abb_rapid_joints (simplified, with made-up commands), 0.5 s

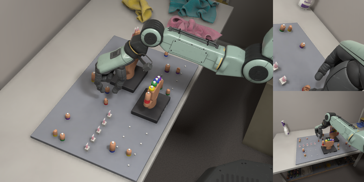R joints 4 14 87 9 -66 -14, 669 4 84, -1 0 -100, 99 16 -1, 10, tips 20 36 149, 21 77 150, 8 52 89, -13 49 79. Torso joints 660. Base. Camera 524 1120 1154, 3 -73 -69, -98 -14 10
MoveAbsJ [4.2,13.6,87.2,8.7,-65.5,-14.2], v10, fine, tool0;
g_MoveTo 10.0;
Set_thumb [19.7,35.5,148.8];
Set_index [21.0,77.0,149.6];
Set_middle [7.9,52.4,89.0];
Set_ring [-13.5,48.6,79.3];
Set_torso [660.1];
Set_base [0.0,0.0,0.0];

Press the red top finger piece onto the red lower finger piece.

MoveAbsJ [4.4,14.4,82.1,9.8,-60.9,-16.6], v50, fine, tool0;
g_MoveTo 10.4;
Set_thumb [19.9,35.5,148.9];
Set_index [20.9,77.1,149.5];
Set_middle [8.0,52.5,89.0];
Set_ring [-13.5,49.0,78.8];
Set_base [-0.2,0.0,0.0];
